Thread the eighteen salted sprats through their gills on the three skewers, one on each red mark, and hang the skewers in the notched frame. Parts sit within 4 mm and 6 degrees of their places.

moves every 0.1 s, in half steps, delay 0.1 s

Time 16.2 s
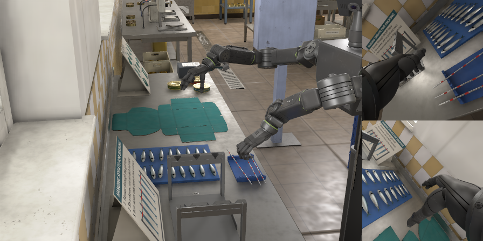C523 R507661709471594482420466450081t513489603i520589604m505590605r492533556l482532551e597646771 L560698616501600500597499523000t554419567i520432589m504429593r489434589l474442576e611614561

L504576498e488554511
L504544498
hold
hold
hold
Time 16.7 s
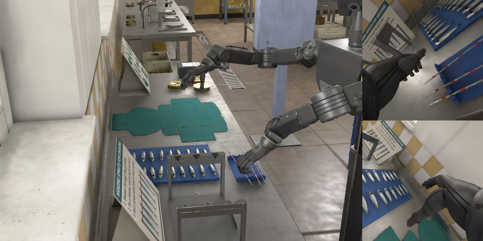C523 R507661709471594482420466450081t513489603i520589604m505590605r492533556l482532551e597646771 L560711616500600500597500523000t554419567i520432589m504429593r489434589l474442576e608624563

hold
L503506500
L503514500
L502528501e500536503
L500540500e505548496
L501550498e506554499
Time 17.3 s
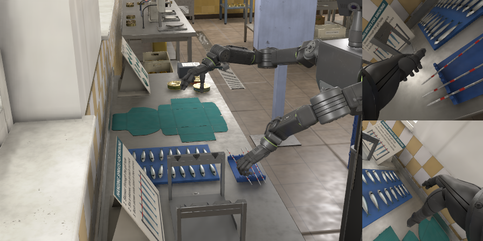C523 R507661709471594482420466450081t513489603i520589604m505590605r492533556l482532551e597646771 L560713616500600500597500523000t554419567i520432589m504429593r489434589l474442576e608626563

L503554500
L506550502
L512544504
L521530505502500501500
L527516504
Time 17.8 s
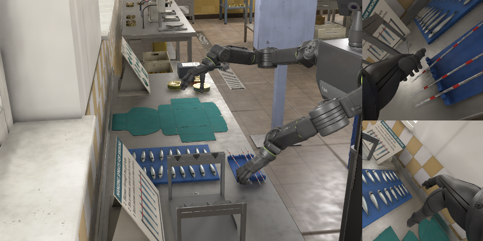C523 R507661709471594482420466450081t513489603i520589604m505590605r492533556l482532551e597646771 L560723616500600500597500523000t554419567i520432589m504429593r489434589l474442576e609636564

L529508503
L523502502
L516500501
hold
hold
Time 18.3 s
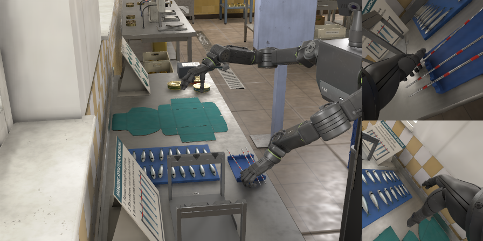C523 R507661709471594482420466450081t513489603i520589604m505590605r492533556l482532551e597646771 L564725617500600500597500523000t554419567i520432589m504429593r489434589l474442576e610639563

hold
Rt500503501i500495501m500497500 Li499507497m500507497r500507497l500506497
Rt500508501i500489501m500492500 L501500498i499511494m500512494r501511494l501509495
Rt500512501i500486501m500488500 L498500499i499510494m500512493r501511493l501509494
Rt500512500i500489500m500488500 L497500498i500509493m500510492r500510492l501507493
